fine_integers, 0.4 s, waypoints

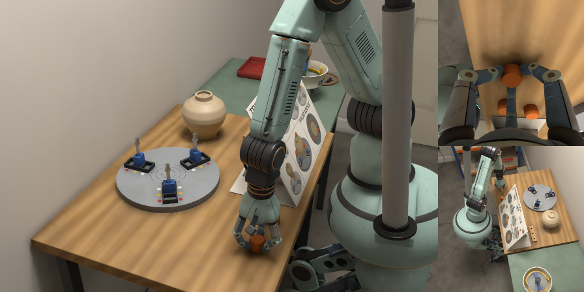R 167 289 19, 0 0 -100, 91 -41 0, 31, tips 0 -22 145, 21 12 145, -21 13 145. Base. Camera -48 1036 766, 33 -78 -53, -92 -39 0
16661,28860,1899,-26336,-17044,32,3143,0,-2222,14477,2123,1212,14543,-2051,1336,14544,0,0,0

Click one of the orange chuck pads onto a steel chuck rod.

28273,25574,11220,-26337,-17043,32,1660,0,1268,12092,-2211,-1256,10548,2198,-1324,10572,5,-1,0
